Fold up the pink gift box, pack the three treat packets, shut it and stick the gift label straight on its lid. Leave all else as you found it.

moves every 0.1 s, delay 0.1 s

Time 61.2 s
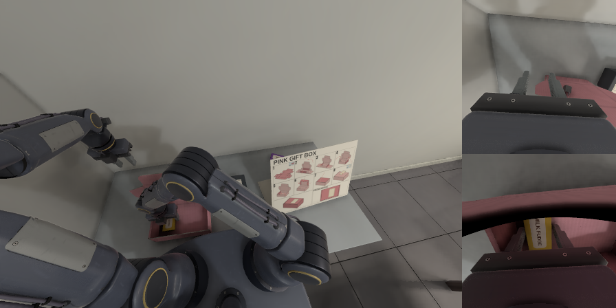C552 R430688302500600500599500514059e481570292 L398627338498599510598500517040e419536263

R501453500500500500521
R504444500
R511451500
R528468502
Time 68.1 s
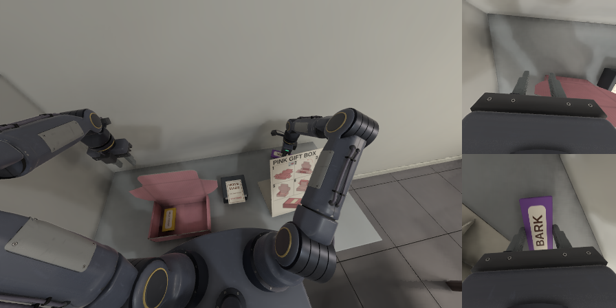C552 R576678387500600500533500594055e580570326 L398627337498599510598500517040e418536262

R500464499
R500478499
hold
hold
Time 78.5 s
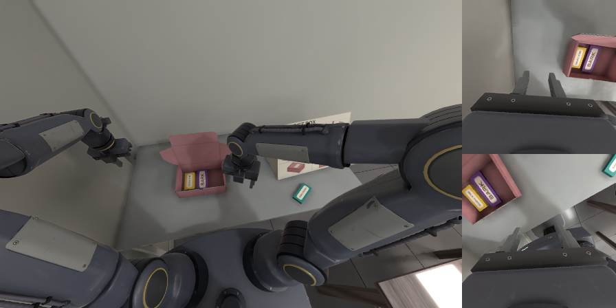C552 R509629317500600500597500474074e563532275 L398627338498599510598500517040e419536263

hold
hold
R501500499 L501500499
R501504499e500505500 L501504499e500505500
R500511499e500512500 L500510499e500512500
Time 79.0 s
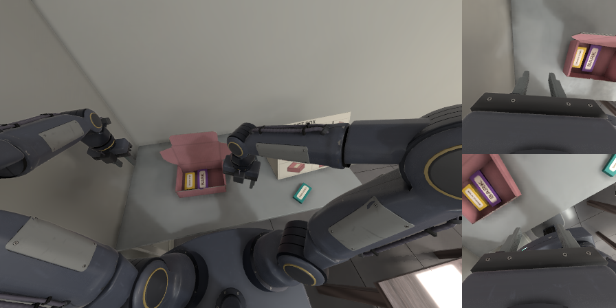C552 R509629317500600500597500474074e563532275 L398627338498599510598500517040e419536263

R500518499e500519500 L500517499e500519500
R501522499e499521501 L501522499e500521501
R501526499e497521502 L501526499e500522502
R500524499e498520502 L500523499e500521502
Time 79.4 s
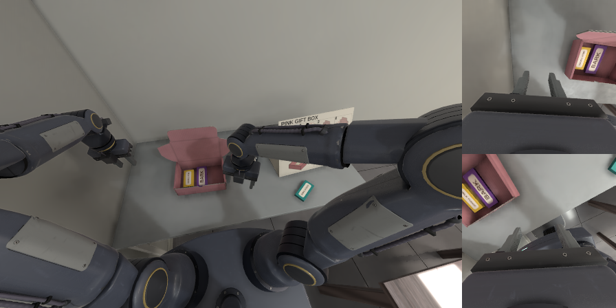C552 R509630317500600500597500474074e563531276 L398628338498599510598500517040e419535263

R501521499e499521501 L500521499e500521501
R501519499e500520499 L501519499e500520500
R500519499e500520500 L501519499e500520500
R500519499e500520500 L500518499e500520500
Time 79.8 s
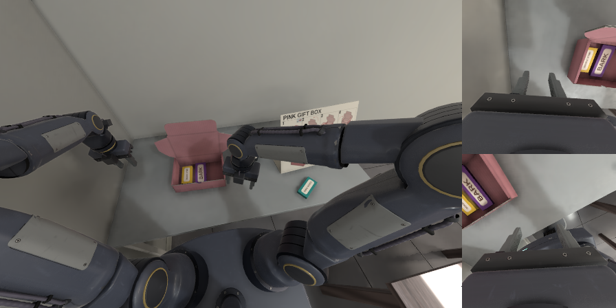C552 R509631317500600500597500474074e562531276 L398629338498599510598500517040e419535264

R501519499e500520500 L500519499e500520500
R501519499e500520500 L501519499e500520500
R501520499e500521500 L501519499e500521500
R501520499e500521500 L501519499e500521500
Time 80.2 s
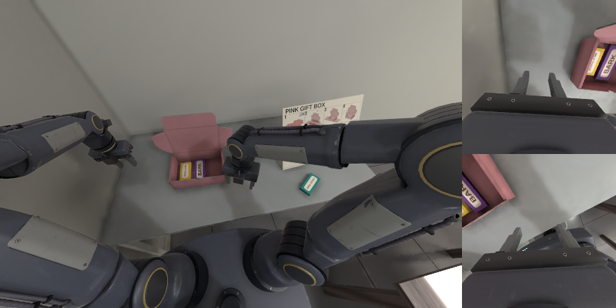C552 R509631317500600500597500474074e562531276 L398629338498599510598500517040e419535264

R500516499e502521499 L500516500e500520499
R500510499e503518498 L500510500e500517498
L501504499
hold
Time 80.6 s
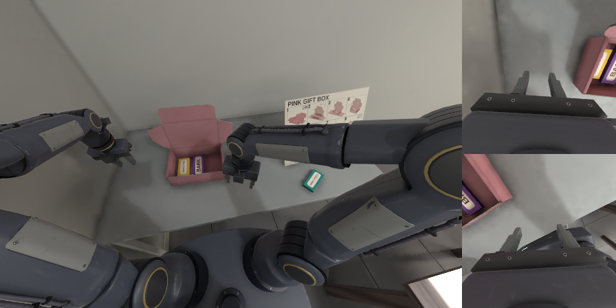C552 R509629317500600500597500474074e563531276 L398627338498599510598500517040e419536263

hold
hold
hold
R521501504500503500500
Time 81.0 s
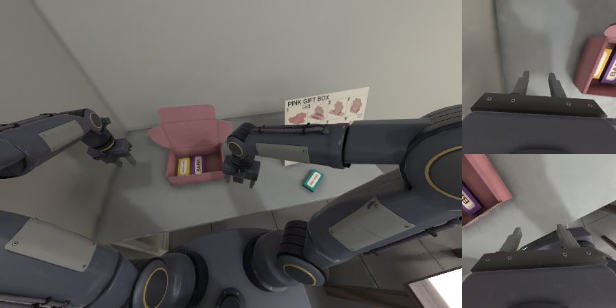C552 R509629317500600500597500474074e563532275 L398627338498599510598500517040e419536263

R542501508500507500500
R551501509500508500500
R550500508500508500500
R548500508500508500500
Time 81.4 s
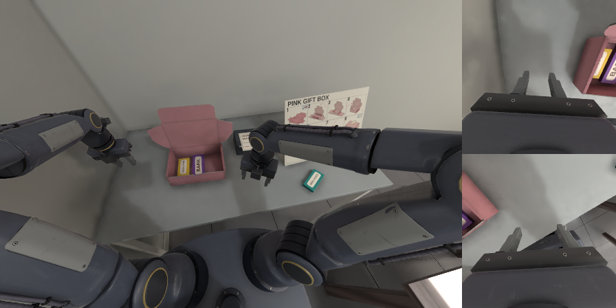C552 R526630321500600500594500465074e571533271 L398627338498599510598500517040e418536263

R548501509500508499500
R549501510500508499500
R549500510501508499500
R548500509501508500500
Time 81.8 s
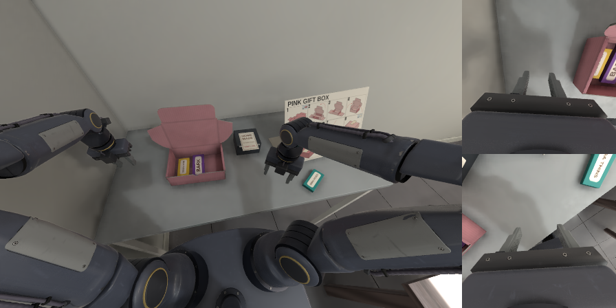C552 R546630325500600500589500454074e578536264 L398627338498599510598500517040e418536263

R548500509500508500500
R549500509500508499500
R549501509500508499500
R547501509500508499500
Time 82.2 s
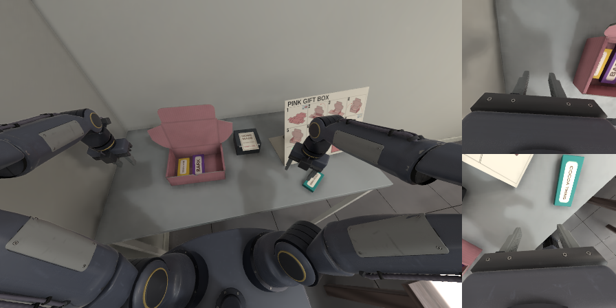C552 R568630329499600500582500443074e579536260 L398627338498599510598500517040e418536263

R547500509500508499500
R548500509500508499500
R544500508500508500500
R528500505501505500500
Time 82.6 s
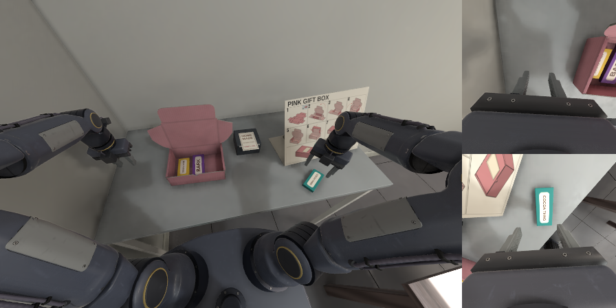C552 R588631333500600499575500434074e576535265 L398627338498599510598500517040e418536263

R511500502
hold
hold
hold
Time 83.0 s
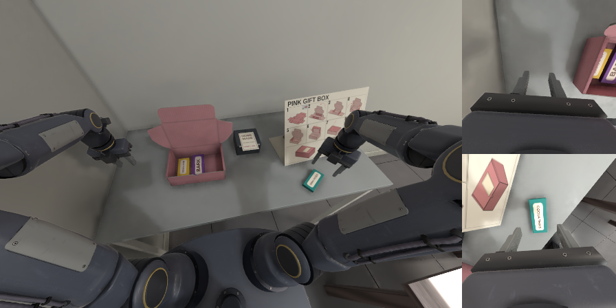C552 R593631335500600500573500432074e574534268 L398627338498599510598500517040e418536263

hold
hold
R498499499
hold
hold
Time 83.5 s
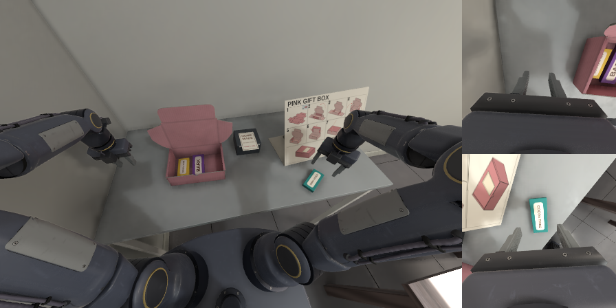C552 R593631335500600500573500432074e574534268 L398627338498599510598500517040e418536263

hold
R499518498
R499535498
R499540498500501499500
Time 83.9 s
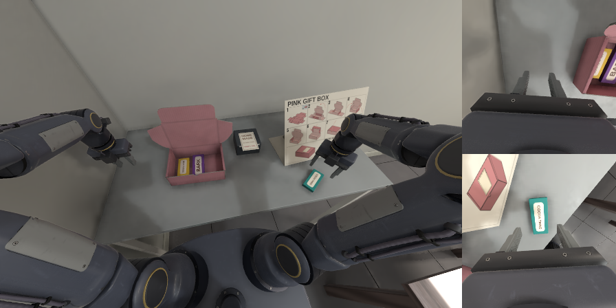C552 R592636334500600500573500432074e573534270 L398627338498599510598500517040e418536263

R499536498e486503535
R499531498e488504532
R499524499500500500471
R500516499
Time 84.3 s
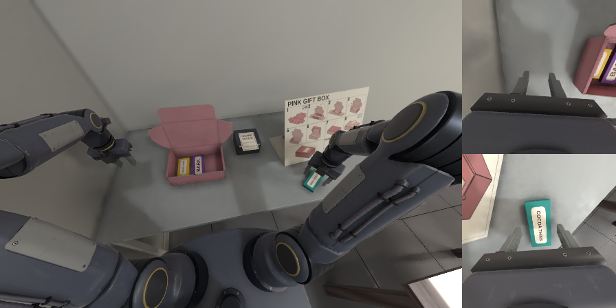C552 R592651334501600500572499431074e568535285 L398627338498599510598500517040e418536263

R500509499
R500503499
hold
hold
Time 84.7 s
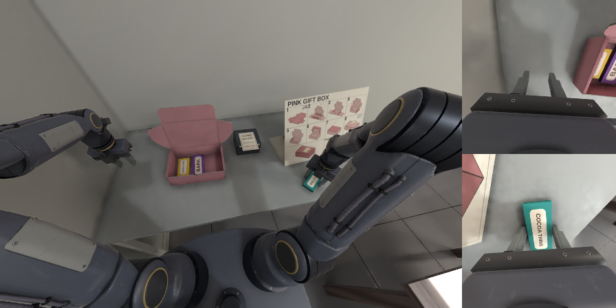C552 R592655334500600500572499431050e567537290 L398627338498599510598500517040e418536263

hold
hold
R500497499
R500484499
R500469499
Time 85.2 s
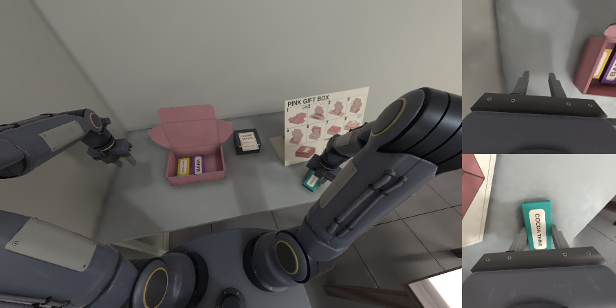C552 R592654334500600500572499431049e567536289 L398627338498599510598500517040e418536263

R500462499
R500462499
R500463500
R500465500
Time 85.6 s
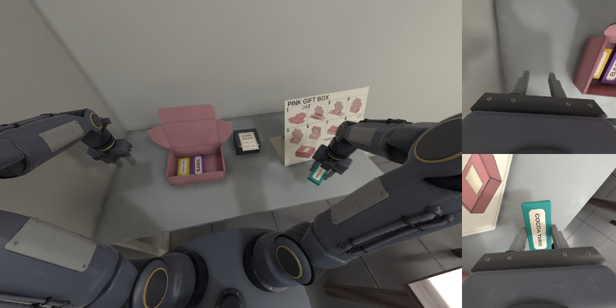C552 R592638334500600500572500431049e571534275 L398627338498599510598500517040e418536263

R500478499
hold
hold
hold
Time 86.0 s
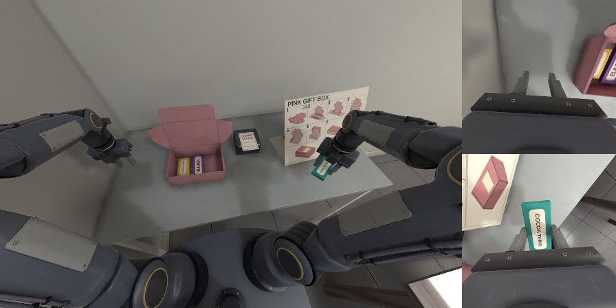C552 R592631334500600500572499431049e575534268 L398627338498599510598500517040e418536263

R478499503500495500500 L503493504500508500500
R456499507500490500500 L506488509499516501500
R448499509500488500500 L506487512498519501500
R448499509501488501500 L507486512498519501500
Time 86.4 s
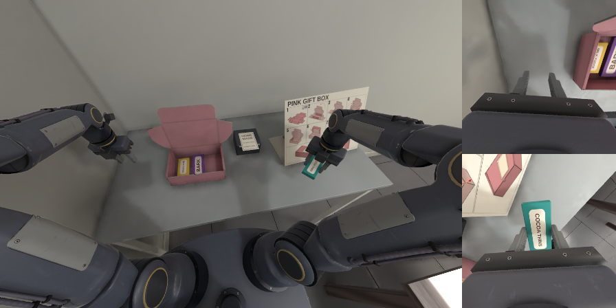C552 R580631336501600499579499438049e574534268 L400624341499600509600501502040e418536264

R449500508501489501500 L507486511499519501500
R450500507500489501500 L507486511499519501500
R449499508500488500500 L506486511499519501500
R449499509500488500500 L507487511499519501500
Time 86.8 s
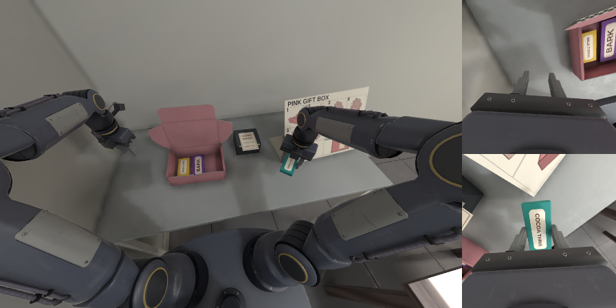C552 R558631340500600500588500453049e571534272 L403618346500600507596502473040e419537268

R450499508500489501500 L507487511498519501500
R450499508500489501500 L507486511498519502500
R449499509500488500500 L507486511499519502500
R450499508500488500500e469501518 L507486511499518501500
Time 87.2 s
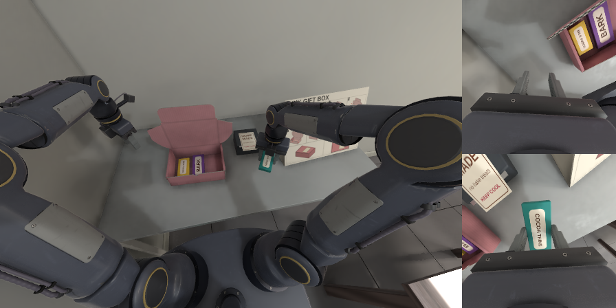C552 R535631344501600500595499469049e562533280 L406612351499600505584503446040e419539272

R449499509501488501500 L507487511499519501500
R448499509501489501500 L507487511499519501500
R449499509500489501500 L507487510498519501500
R450500508500488500500 L507489509498519501500
